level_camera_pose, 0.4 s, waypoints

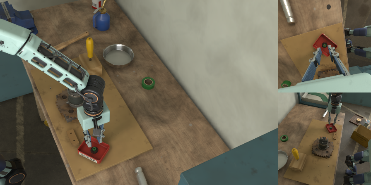R -79 1030 644, -1 100 0, -89 -1 -46, 29. Camera 1125, 6 76 65, 100 -8 0
R480757411499600500411499454029

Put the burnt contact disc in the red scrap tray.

R474741411499600499411499454093
